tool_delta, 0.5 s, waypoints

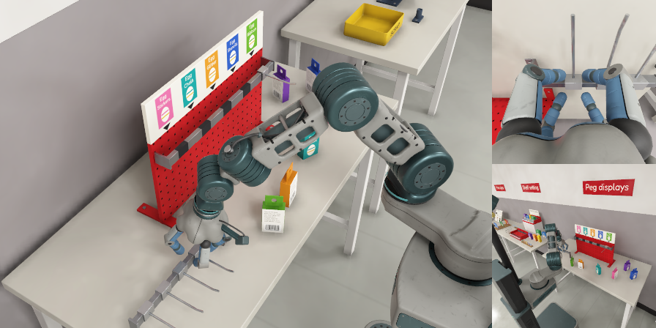R -119 983 799, -22 97 14, -95 -18 -24, 48, tips 0 -33 157, 33 0 157, 0 34 157, -34 0 157. Base. Camera 1073, 0 67 74, 100 0 0

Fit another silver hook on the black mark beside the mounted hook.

R502497512499501499487t500509500i492500500m500492500r509500500 B500500500
